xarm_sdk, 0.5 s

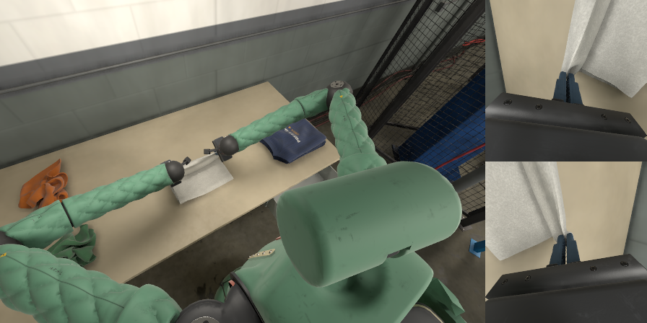R 709 -142 906, 53 0 -85, 85 0 53, 5. L 708 118 905, 53 1 -85, -85 -1 -53, 3. Base. Camera 113 201 1828, 43 -38 -82, -56 -83 9
right.set_servo_cartesian([709.1, -141.9, 906.1, 147.9, 0.2, 89.9])
right.set_gripper_position(37)
left.set_servo_cartesian([708.4, 118.2, 905.4, -147.9, 0.1, -89.4])
left.set_gripper_position(25)
base.move(0.0, 0.0, 0.0)

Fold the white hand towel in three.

right.set_servo_cartesian([650.7, -142.9, 871.6, 131.5, 0.3, 90.0])
right.set_gripper_position(47)
left.set_servo_cartesian([649.4, 118.3, 871.6, -131.2, -0.3, -89.5])
left.set_gripper_position(45)
base.move(-0.1, 0.0, 0.0)
